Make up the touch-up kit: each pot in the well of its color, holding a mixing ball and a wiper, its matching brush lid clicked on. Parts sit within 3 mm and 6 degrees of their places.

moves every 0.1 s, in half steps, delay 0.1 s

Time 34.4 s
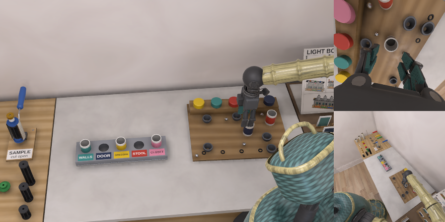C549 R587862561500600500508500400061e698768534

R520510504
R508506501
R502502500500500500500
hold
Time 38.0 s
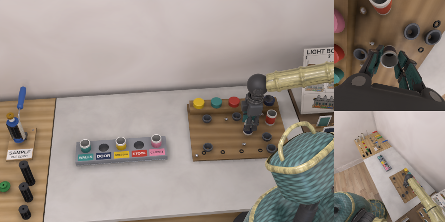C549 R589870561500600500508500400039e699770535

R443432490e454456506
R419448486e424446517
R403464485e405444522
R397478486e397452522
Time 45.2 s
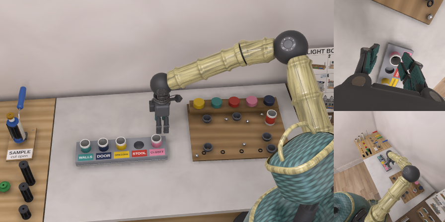C549 R501860552499600500508500400060e613750543

R606500523e598492507
R606500523e599496505
R604500521e599500503
R604500523e600502499
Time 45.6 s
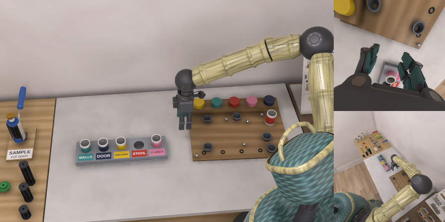C549 R524860557499600500508500400060e635749544

R604500521e600506496
R606500523e603510492
R606500523e604514488
R606500523e604518486
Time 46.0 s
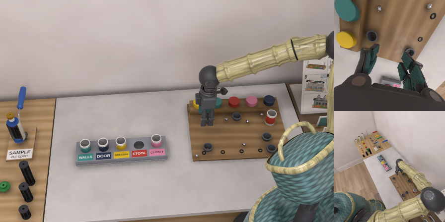C549 R547860562499600500508500400060e658752543

R604500523e604522484
R604498523
R604498523
R604500523e605538472
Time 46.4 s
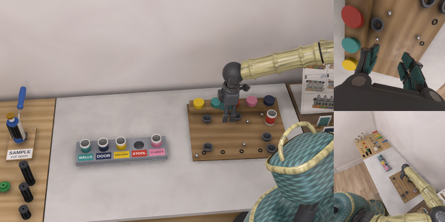C549 R570860567499600500508500400060e681757538

R604500523e605548470
R606500523
R604500523
R600502522500500498500e594566464
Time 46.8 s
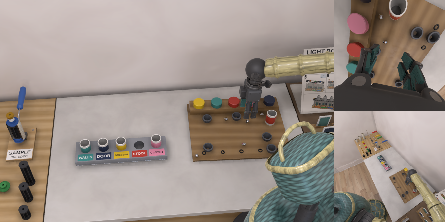C549 R593860571499600500508500400060e704769530

R591504522
R578508520
R558508514e553570479
R537508509500500498500e537564488
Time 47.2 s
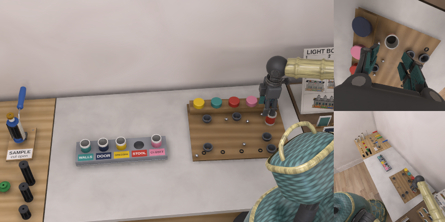C549 R612862575499600500508500400060e720785524

R521508506e519544495
R509504504
hold
hold
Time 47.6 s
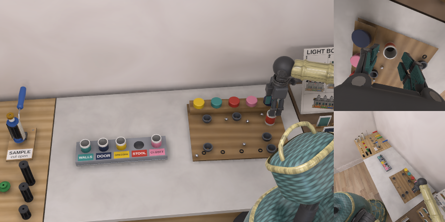C549 R616863577499600500508500400060e723791523

hold
hold
hold
hold
R501510496
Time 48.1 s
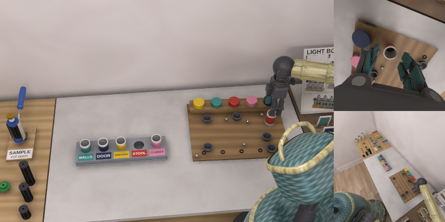C549 R616863577500600500508500400060e723791523

R503526494
R503540496
R500544498
R500536498
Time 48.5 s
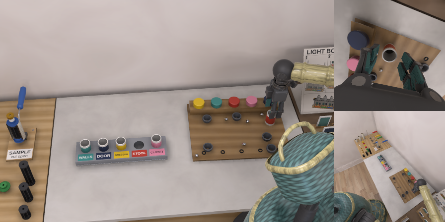C549 R617870576500600500508500400060e723792524

R498522498500500500475
R498512498
hold
hold
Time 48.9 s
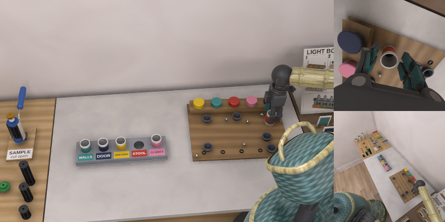C549 R617875576500600499508499400060e722792524

hold
hold
hold
hold
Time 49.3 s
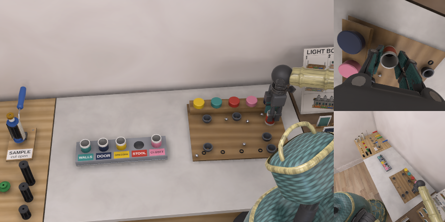C549 R617875576500600500508500400040e723792524

R500500498500500500495
hold
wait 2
R498486500
R496470499
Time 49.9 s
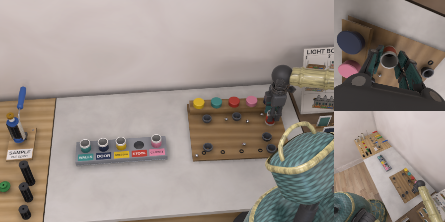C549 R617874576500600499508499400040e723793524

R487446496e496484499
R471430491e483462505
R442432486e456428519
R416448479e430410530
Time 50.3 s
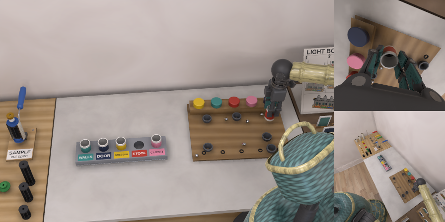C549 R612862575500600500508500400040e718784526

R399466474e414410536
R395478473e406420536
R395490473e402432535
R395498475e401444533
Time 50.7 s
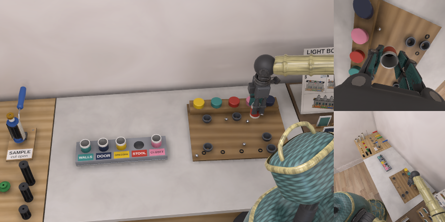C549 R590855569501600500509500400040e698765533

R393500475e397450530
R393498475e395458528
R393498473e396464526
R395500475e397470522
